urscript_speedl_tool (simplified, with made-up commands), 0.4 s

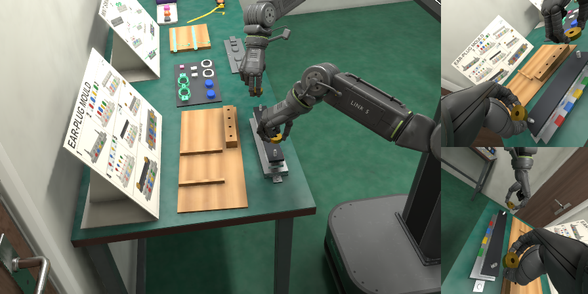R 57 681 1008, 0 100 0, -28 0 -96, 24, tips 12 20 104, 20 57 105, 5 57 105, -9 36 47, -18 35 43. L 87 688 807, 0 100 0, 99 0 -12, 24, tips 14 -19 104, 21 -56 106, 5 -55 105, -9 -36 47, -18 -35 43. Base. Camera 812, -5 66 75, 100 7 0

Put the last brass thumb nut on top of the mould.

right: speedl(in_tool([0.018, 0.002, 0.016, 0.01, 0.01, -0.54]), a=5)
right: rq_move(226)
right: set_thumb([0.000, 0.000, 0.000])
right: set_index([0.000, 0.000, 0.000])
right: set_middle([0.000, 0.000, 0.000])
right: set_ring([0.000, 0.000, 0.000])
right: set_little([0.000, 0.000, 0.000])
left: speedl(in_tool([0.000, 0.000, 0.001, 0.00, 0.00, 0.00]), a=5)
left: rq_move(227)
left: set_thumb([0.000, 0.000, 0.000])
left: set_index([0.000, 0.000, 0.000])
left: set_middle([0.000, 0.000, 0.000])
left: set_ring([0.000, 0.000, 0.000])
left: set_little([0.000, 0.000, 0.000])
set_base([0.000, 0.000, 0.000])
